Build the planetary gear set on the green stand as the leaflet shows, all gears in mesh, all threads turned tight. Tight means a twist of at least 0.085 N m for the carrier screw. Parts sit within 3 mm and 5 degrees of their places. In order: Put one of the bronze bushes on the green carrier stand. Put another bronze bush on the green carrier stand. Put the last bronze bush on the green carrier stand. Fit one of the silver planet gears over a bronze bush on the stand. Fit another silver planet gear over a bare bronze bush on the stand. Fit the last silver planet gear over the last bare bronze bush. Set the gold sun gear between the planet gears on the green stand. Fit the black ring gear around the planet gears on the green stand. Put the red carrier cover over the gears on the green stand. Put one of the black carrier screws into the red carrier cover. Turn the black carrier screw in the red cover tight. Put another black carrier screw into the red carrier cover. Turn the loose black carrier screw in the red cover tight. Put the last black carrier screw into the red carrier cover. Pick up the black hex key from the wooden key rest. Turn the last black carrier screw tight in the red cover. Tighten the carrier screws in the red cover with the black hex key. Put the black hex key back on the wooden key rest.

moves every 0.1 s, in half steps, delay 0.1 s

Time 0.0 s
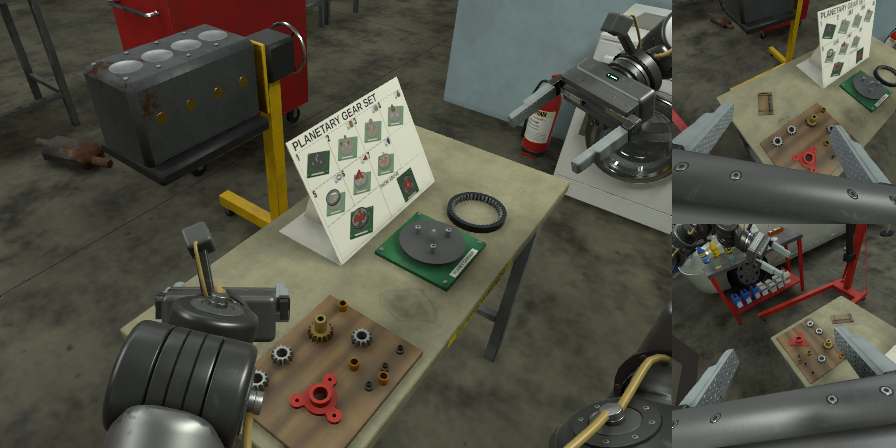C539 R567587397420547463456496590110e658586461 L466617358489556582599508507110e471594242

hold
R500494500 L500494500
R500480500e500480500 L500480500e500482500
R500464500e500464500 L500464500e500464500
R501454498e500456500 L500454500e500456500
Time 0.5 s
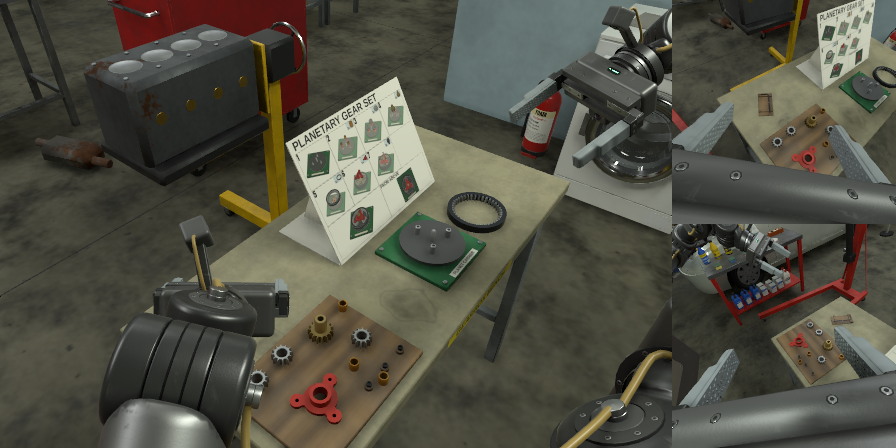C539 R566584397420547463456497590110e658584460 L466614358489556582599508507110e471593242

R501454498e500456500 L503454500e498462503
R500460500e500460500 L502458501e499466502
R500474500e502472501 L500474500e502464497
Le504474495
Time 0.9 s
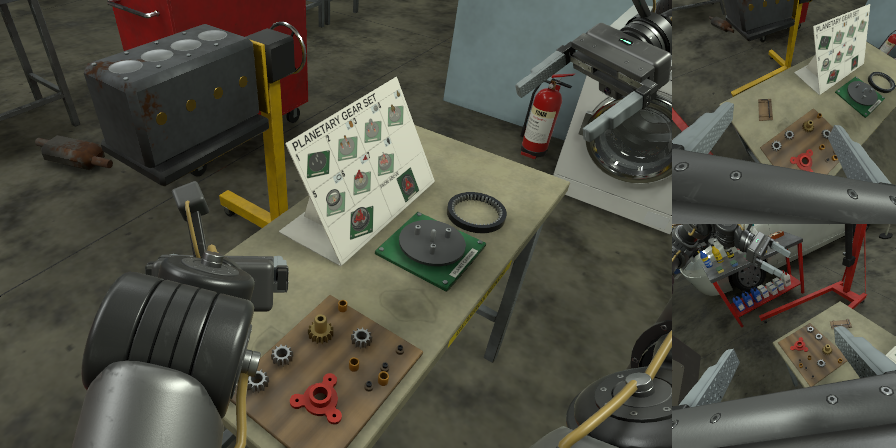C539 R567575397420547463456496590110e658574460 L466605358489556582599508507110e471584242

hold
hold
hold
L500498500
B503500502
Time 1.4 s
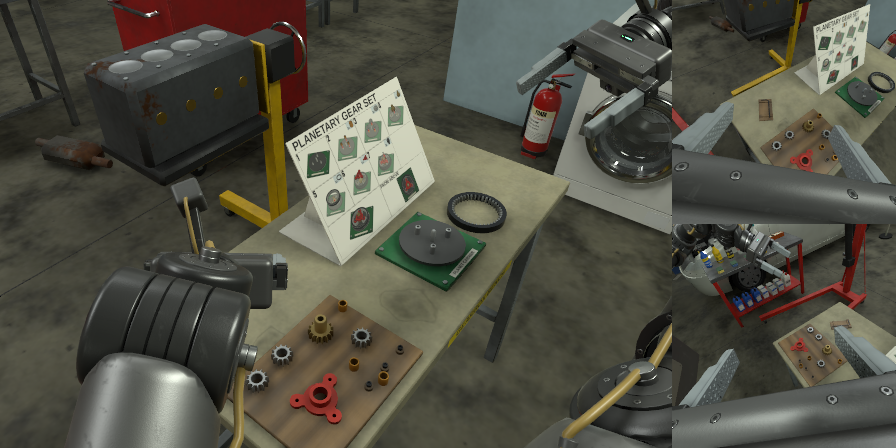C539 R567574397420547463456496590110e658573460 L466604358489556582599508507110e471581242

B513500511
B528501524
L493504505 B542501536
B550502541
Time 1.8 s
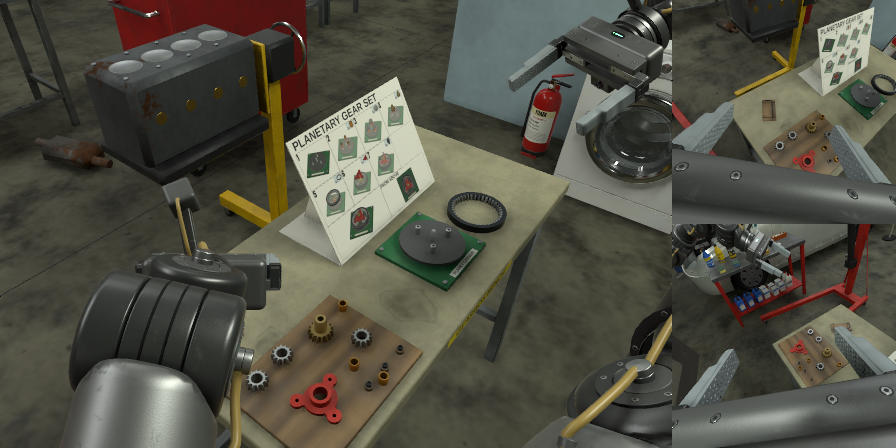C539 R562574398421547461453496588110e650573466 L463603356486556582599509511110e470581241

B550502541
B543501536
B528501523
B511500510
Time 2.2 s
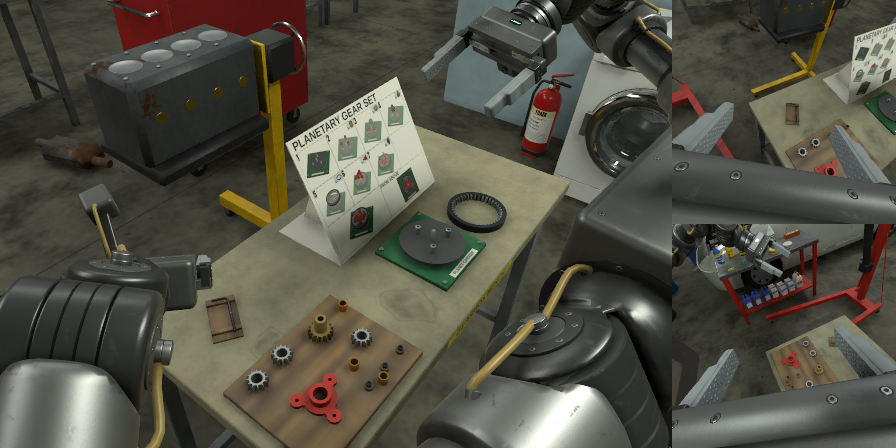C539 R536575409427547451443497582110e618573485 L443605355477557579597508522110e467581240

L515492492
hold
hold
hold
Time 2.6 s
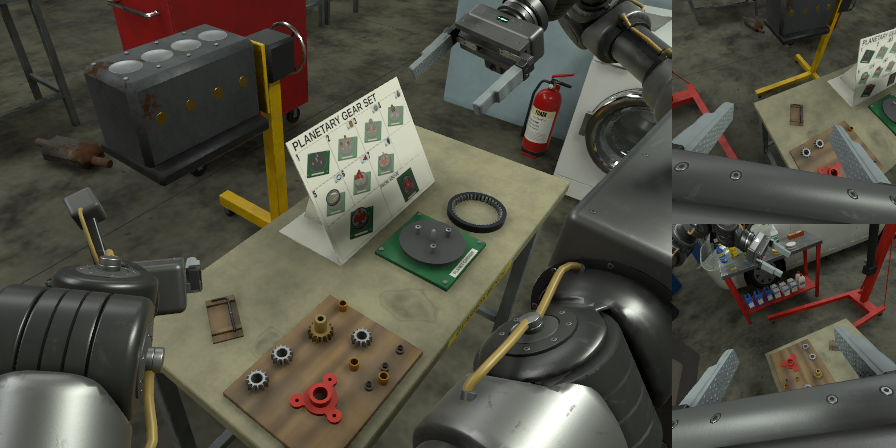C539 R535574408427547450442496581110e613573487 L443604353475556579597509524110e467581240

L493504504
hold
hold
hold
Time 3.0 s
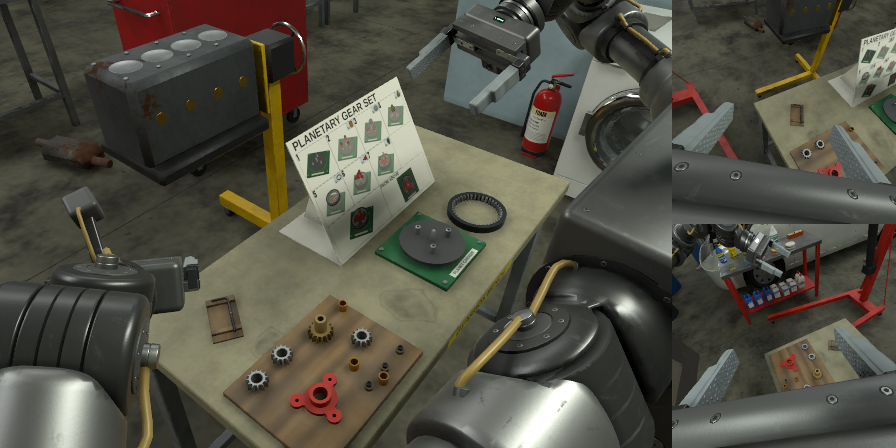C539 R533574409428547450442497581110e614573487 L441605354476556579597508524110e466581240

hold
R494518503
R488540505500500500460
R488560508500502500460
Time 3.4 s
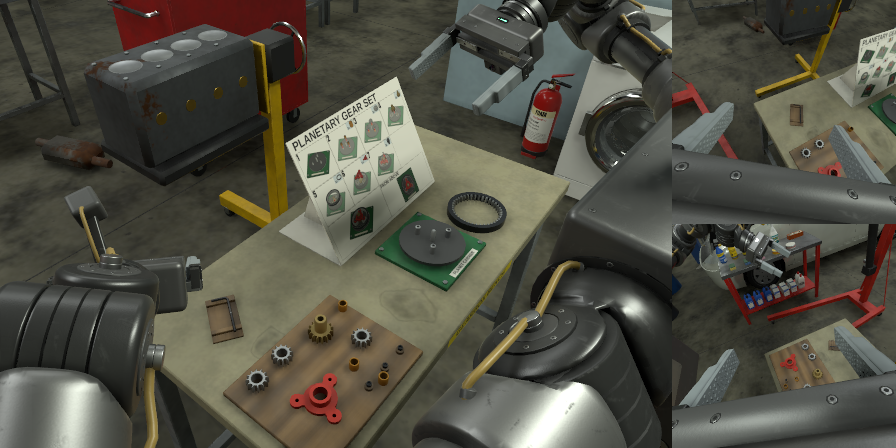C539 R534576409427547450442496581110e613574488 L442604353475556579597508524110e466581240

R487574509500504500460
R484588512500508497460
R479598516500514494460
R477604516502518493471
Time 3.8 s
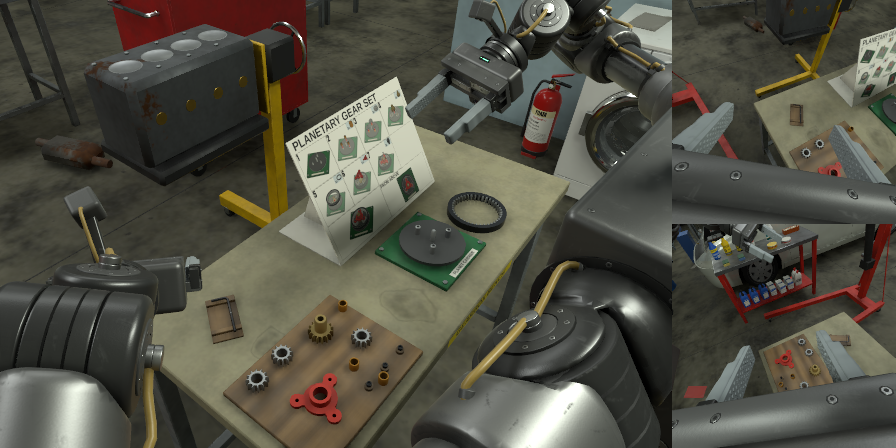C539 R530591411426548452444497583064e613586488 L442604353475556579597508524110e466581240

R478604514502520493500
R479602516502520493500
R479602516500520494500
R479604516500520494500
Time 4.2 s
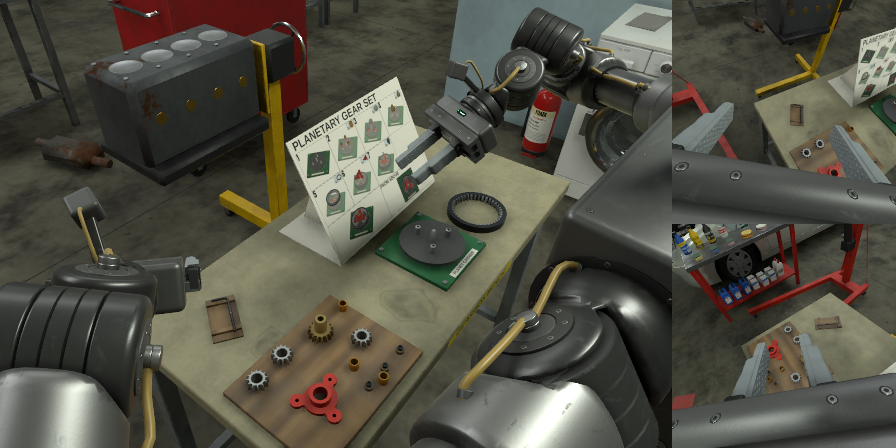C539 R525613414423552463456499590035e611602485 L442604353475556579597508524110e466581240

R479604516502520493500
R479600516502520493500
R479602516502520493500
R479602516502520496500
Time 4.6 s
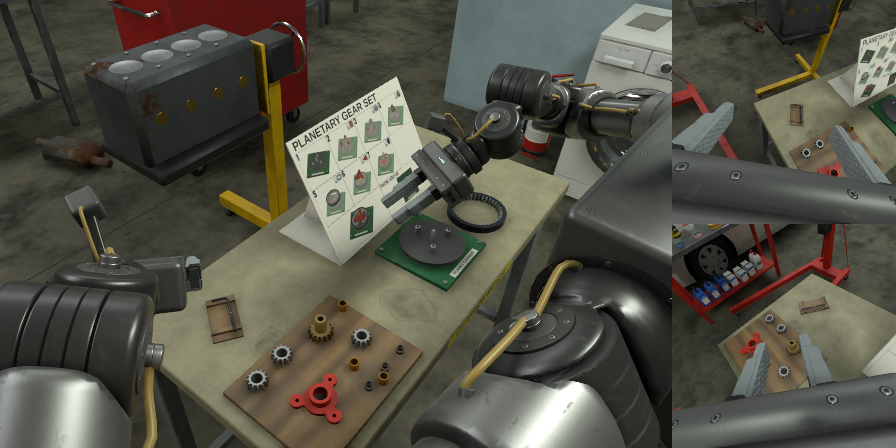C539 R521636418421556474469500595035e612620479 L442604354475556579597508524110e466581240

R479602516502520496500e527584452
R481604517500522494500
R481600517500520494500
R481594515502516496500
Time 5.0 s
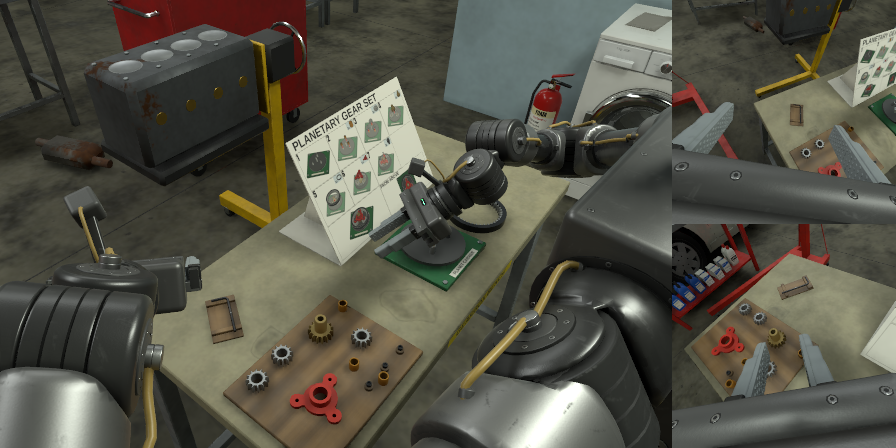C539 R516658421421560487484500599035e617638469 L442604353475556579597508524110e466581240

R482582513502512496500
R485568511
R488550508
R496526504500502503500
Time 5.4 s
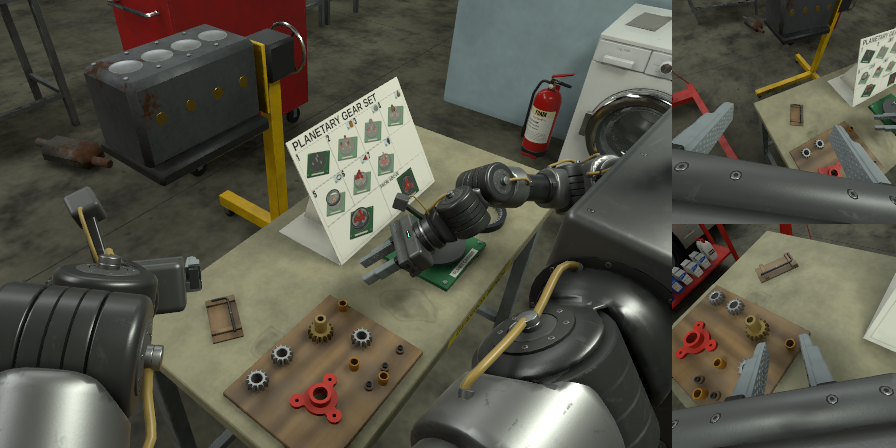C539 R513676424422563494492500600035e622651458 L442604353475556579597508524110e466581240

R500506503
hold
hold
hold
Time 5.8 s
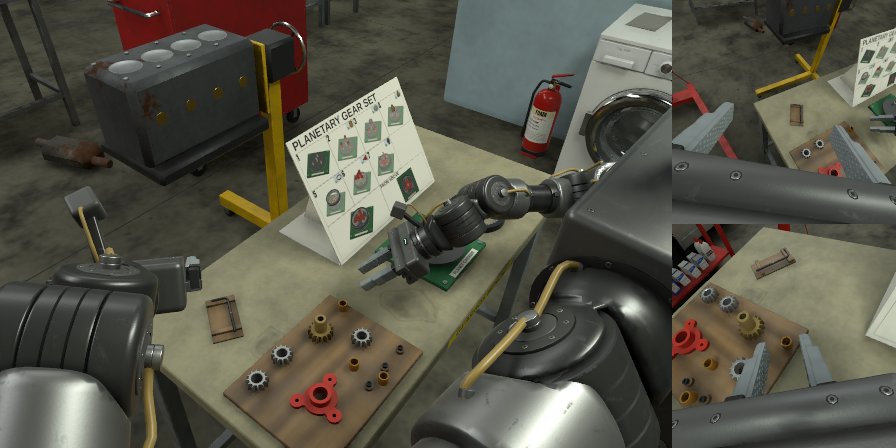C539 R512680424422562494493500600035e625653456 L442604353475556579597508524110e466581240

hold
R493522498
R486544496
R478556493
R471556494
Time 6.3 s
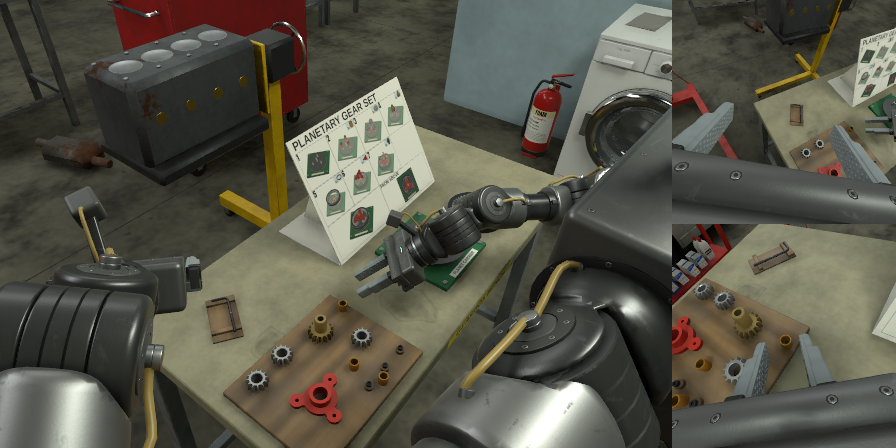C539 R510686424422562494493500600035e625655453 L442604353475556579597508524110e466581240

R468552497
R468542497
R475528499
R482518500
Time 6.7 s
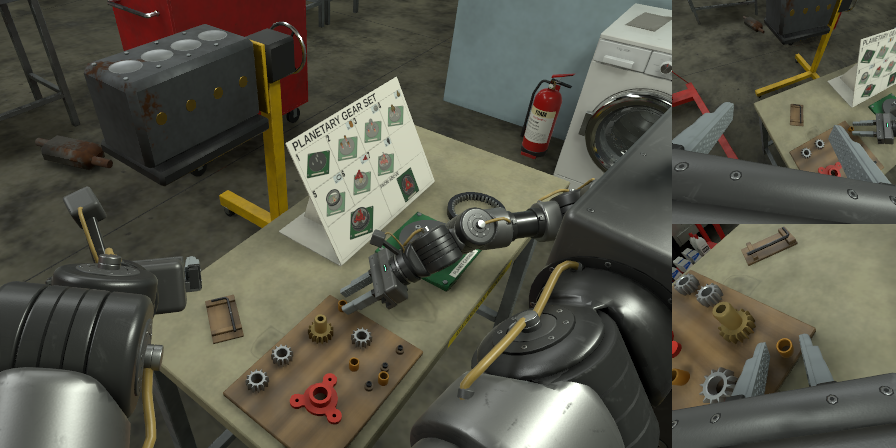C539 R503696423422562494493500600035e621659448 L442604353475556579597508524110e466581240

R490510498
hold
hold
hold
R501500501500500500465
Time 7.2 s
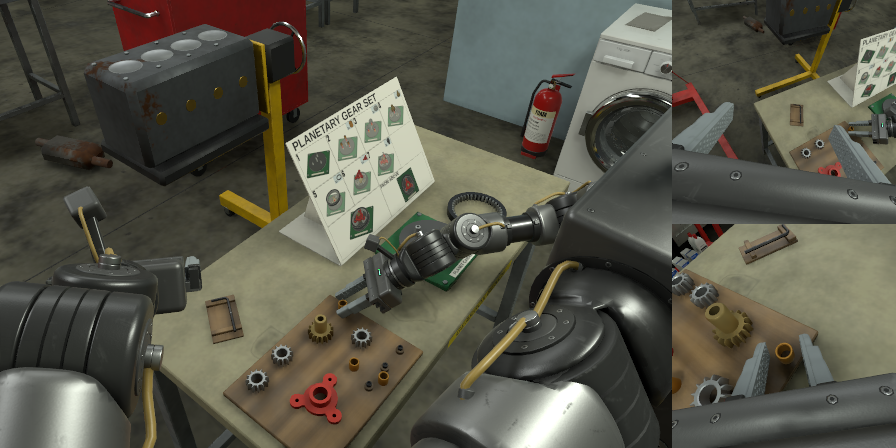C539 R501698423421562494493500600035e618660446 L442604353475556579597508524110e466581240

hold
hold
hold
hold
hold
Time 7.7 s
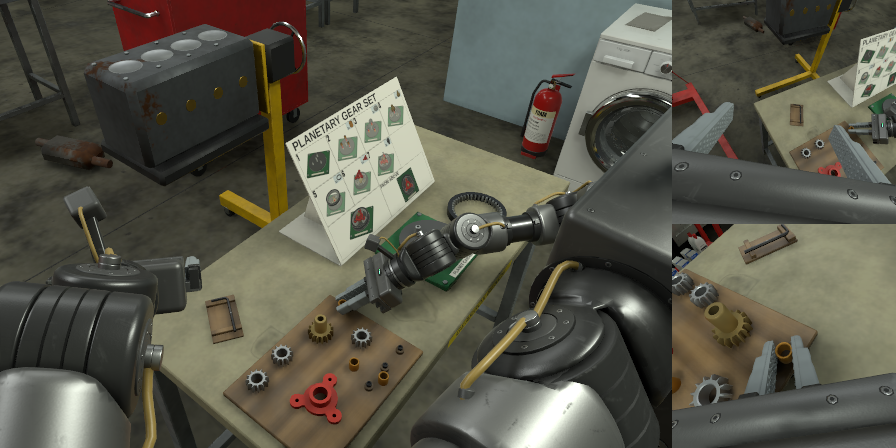C539 R501698423422562494493500600018e618660446 L442604353475556579597508524110e466581240

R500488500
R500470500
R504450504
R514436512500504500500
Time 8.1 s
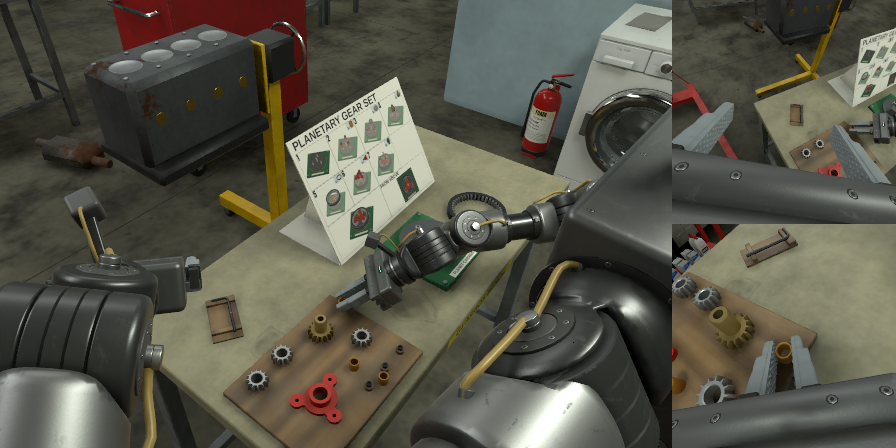C539 R501695423421562495493500600018e618659447 L442604353475556579597508524110e466581240

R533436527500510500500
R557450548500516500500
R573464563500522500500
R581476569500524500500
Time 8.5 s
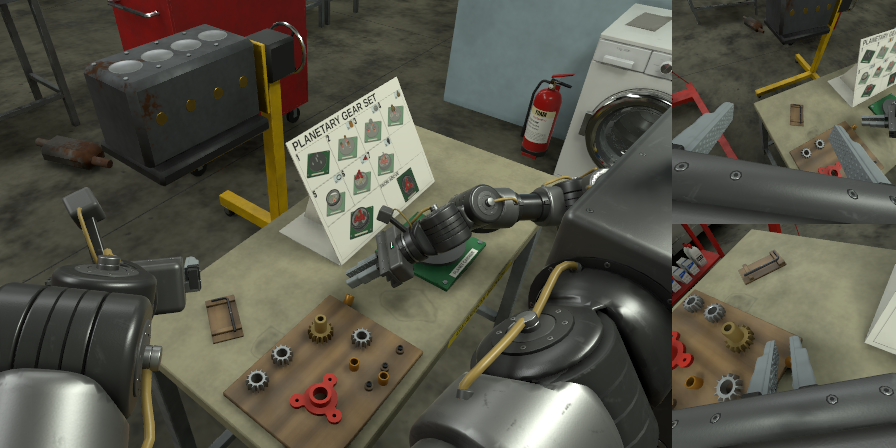C539 R508683429421562500500500600007e623655453 L442604353476556579597508524110e466581240

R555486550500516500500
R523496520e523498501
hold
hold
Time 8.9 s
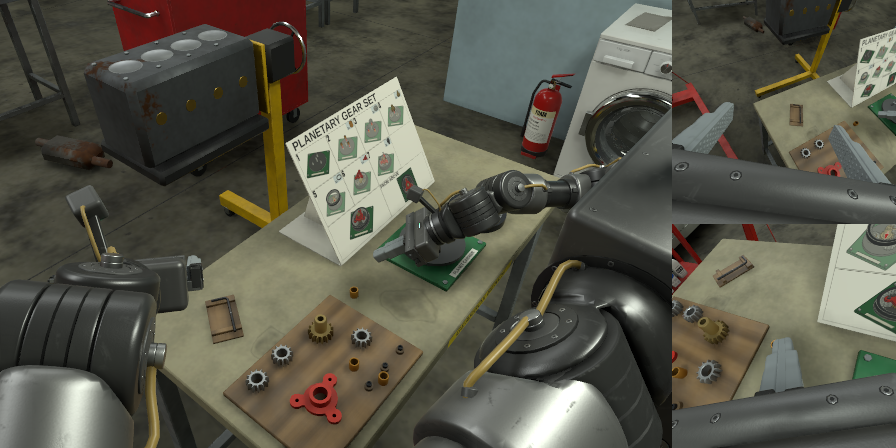C539 R520679439422562509512500599000e635652457 L442604354475556579597508524110e466581240

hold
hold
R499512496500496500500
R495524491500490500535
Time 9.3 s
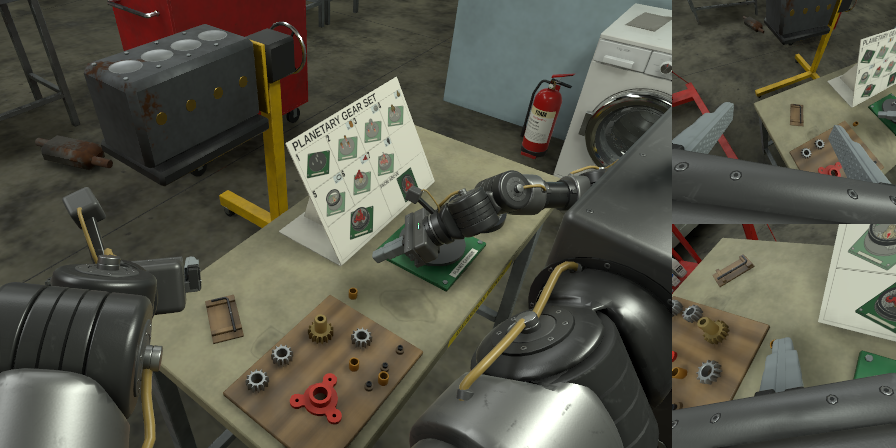C539 R520679439422562509512500599000e635652457 L442604353475556579597508524110e466581240

R492532485500482500500
R494536484500476500500
R495536486500478500500
R495532488499482499500
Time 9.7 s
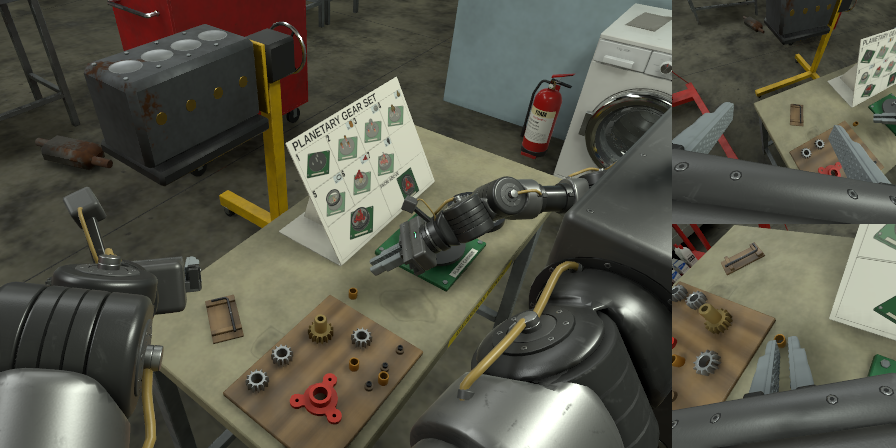C539 R518686436421562500500500600019e635653456 L442604353475556579597508524110e466581240

R496518493
R499506496500496500500
hold
hold
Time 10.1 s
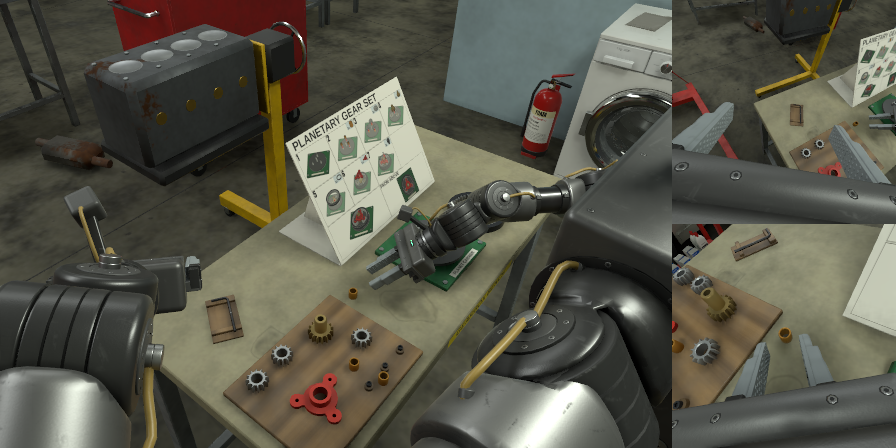C539 R517690434422562493491500600035e634653456 L442604354475556579597508524110e466581240

R489510499
R477524499
R470530497
R469532496
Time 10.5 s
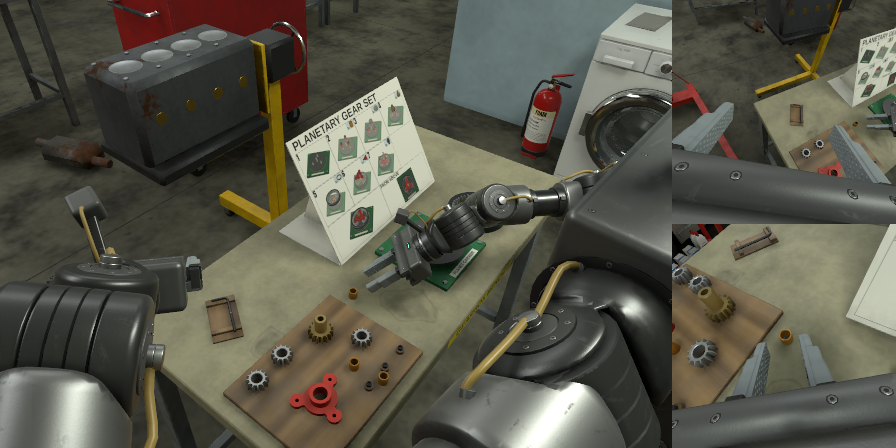C539 R515693434422562493491500600035e632654455 L442604353475556579597508524110e466581240

R470528497
R476524497
R482518500
R486512499
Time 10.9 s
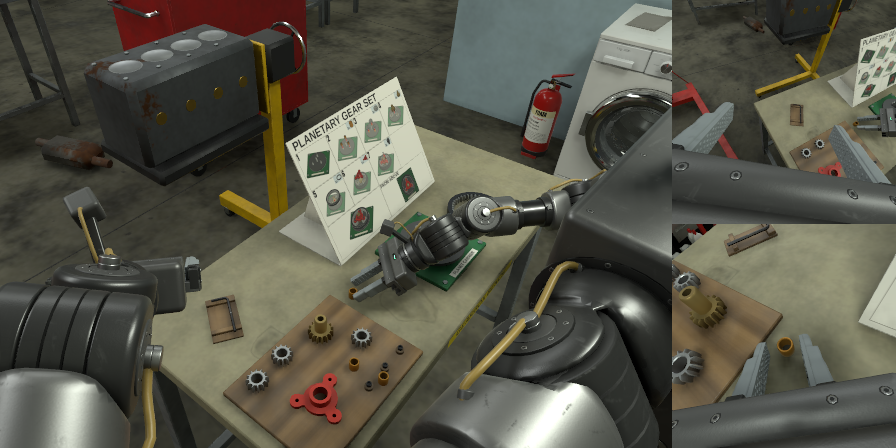C539 R509699433422562493491500600035e626657452 L442604353475556579597508524110e466581240

R494506500
hold
hold
R500500500
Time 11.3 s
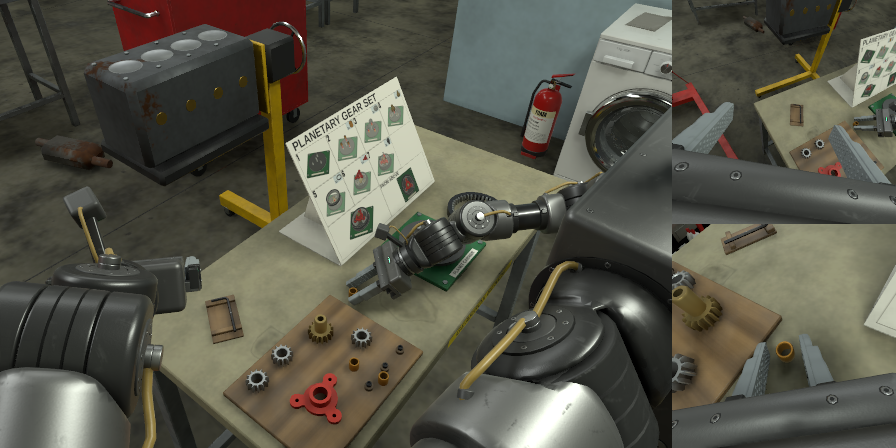C539 R507701433422562493491500600035e625657451 L442604353475556579597508524110e466581240

R500500500500500500465
hold
hold
hold
R500496500
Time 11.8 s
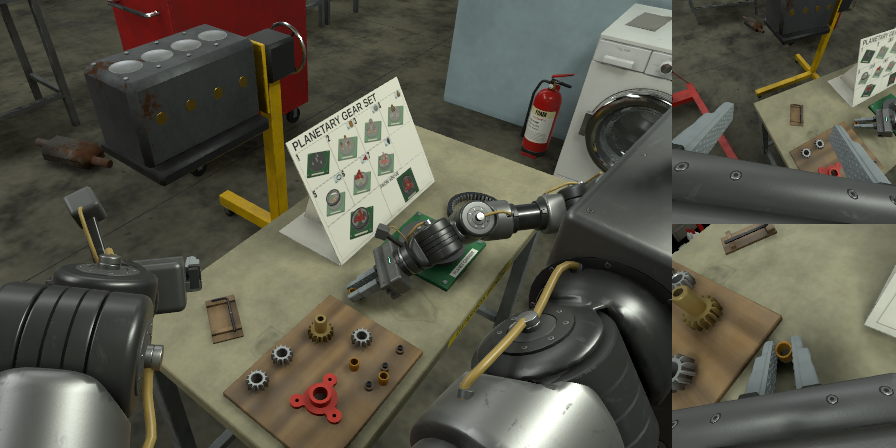C539 R507701433422562493491500600018e625657451 L442604353475556579597508524110e466581240

R500480500
R501460501500502500500
R511442509500504500500
R525432518500508500500
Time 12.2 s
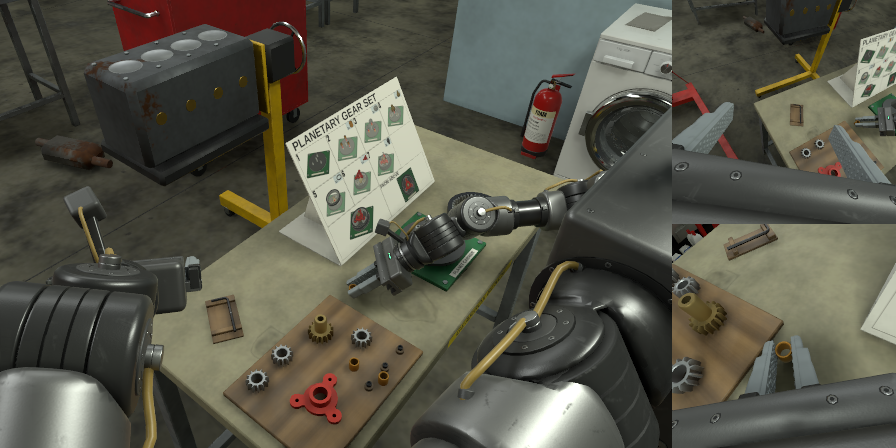C539 R507696433422562493492500600018e625656452 L442604353475556579597508524110e466581240

R546436536500518500500
R569450553500524500500
R582464561500526500500
R587474564500528500500
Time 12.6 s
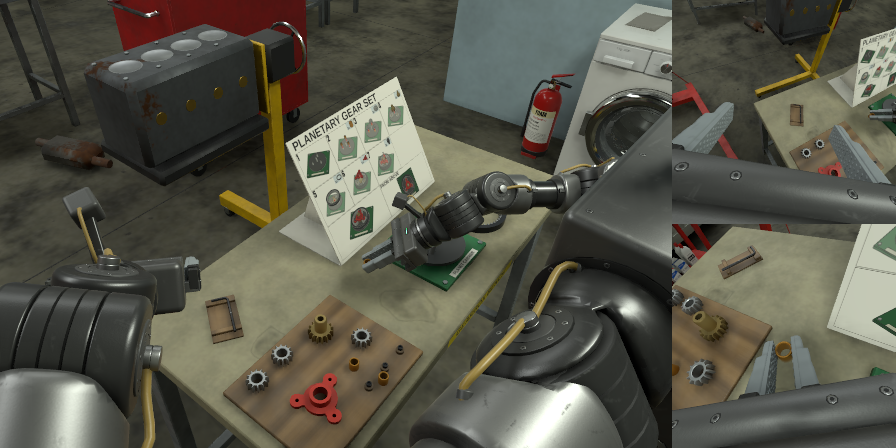C539 R517684441422562503503500600018e633651458 L442604353476556579597508524110e466581240

R587482564500528500500
R587486564500528500500
R589492566500528500500
R590496567500528500500
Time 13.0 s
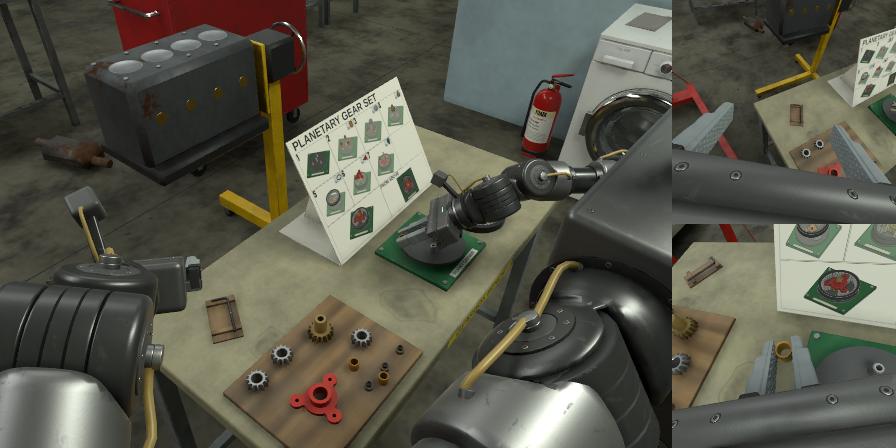C539 R533679453424562516521500598018e652645461 L442604354476556579597508524110e466581240

R589500566500528500500
R586504563500528500500
R575514554503522500500
R561522544503516500500
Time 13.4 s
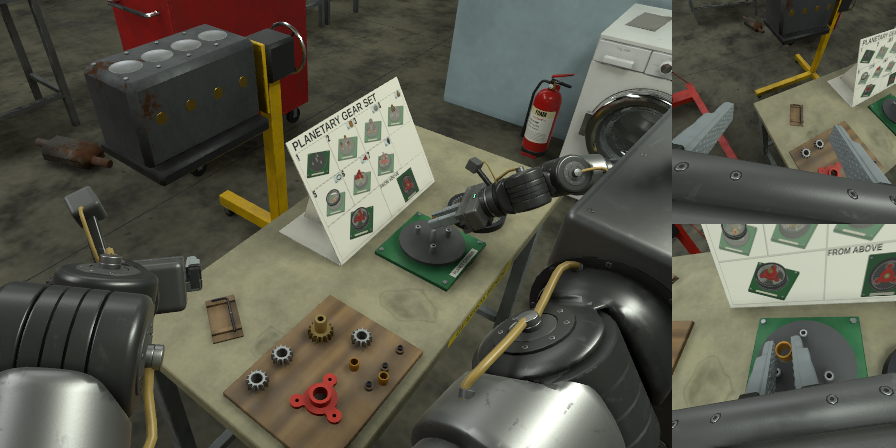C539 R555679468430563533543501590018e670636460 L442604354476556579597508524110e466581240

R537530526
R515532511
R501522501500502500500
R499508499
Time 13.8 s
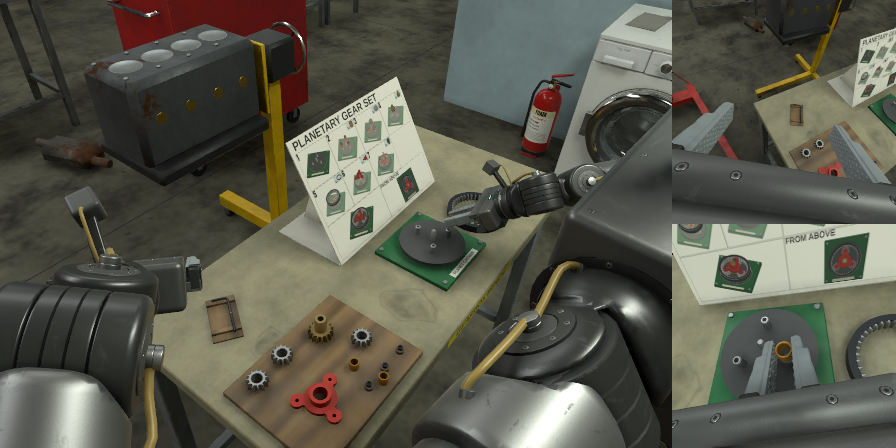C539 R564685475432562539550500587018e677635457 L442604353475556579597508524110e466581240

hold
R500500500
hold
R499504501
R499510501
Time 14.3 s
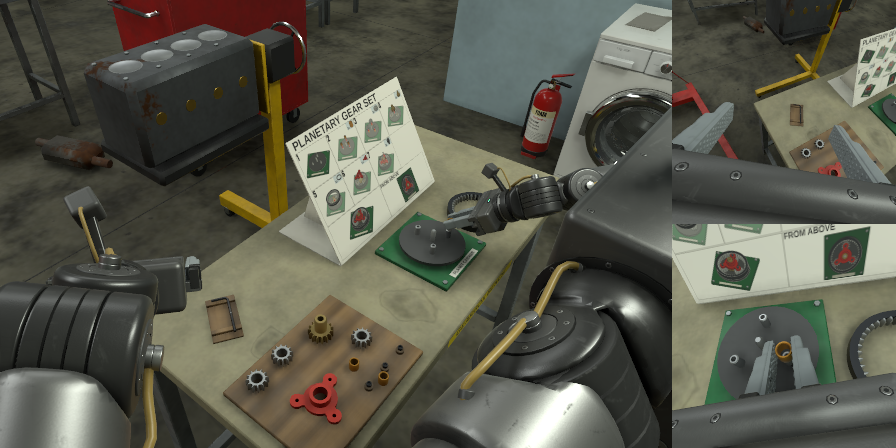C539 R563686475432562539550500586018e677636456 L442604353475556579597508524110e466581240

R499514499
R499516499
R500516500
R503518500
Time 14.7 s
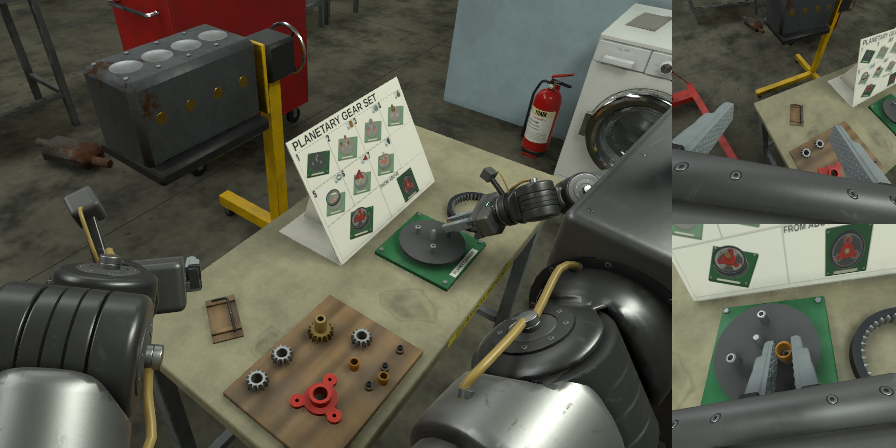C539 R563688475432562539550500586018e676637455 L442604353475556579597508524110e466581240

R501518499
R500516500
R500512500
R500510500
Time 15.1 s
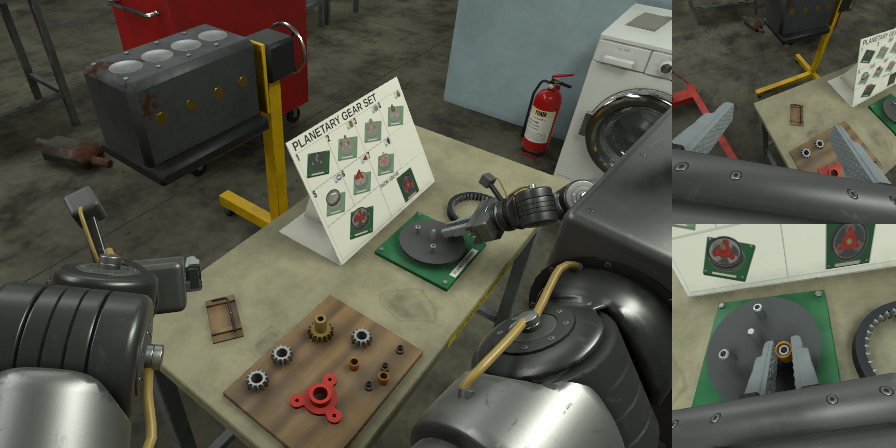C539 R563692475432562539550500586018e676639453 L442604353475556579597508524110e466581240

hold
hold
R500502500499500499512
hold
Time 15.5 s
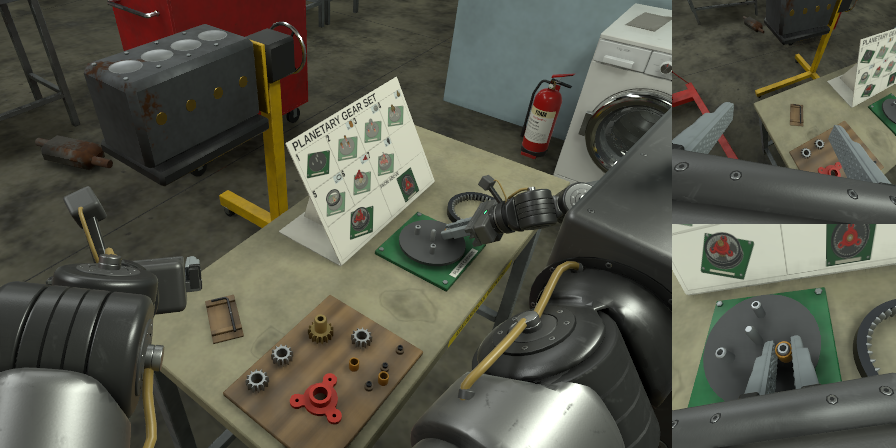C539 R563693475432562539550500586018e676640453 L442604353475556579597508524110e466581240

R500502500500500500500
hold
hold
hold
